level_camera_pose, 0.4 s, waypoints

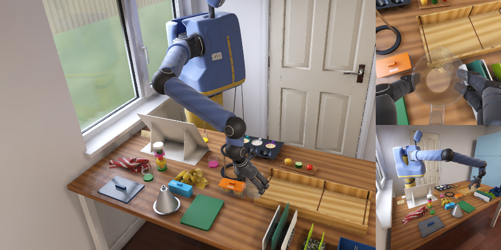R 199 953 1152, 32 90 28, 66 0 -75, 70, tips 0 -47 176, 15 47 178, -15 45 178. Base. Camera 1132, -5 47 88, 99 10 0
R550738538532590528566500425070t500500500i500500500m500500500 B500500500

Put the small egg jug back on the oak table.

R543754525545587522543501410056t500516497i500486498m500488498
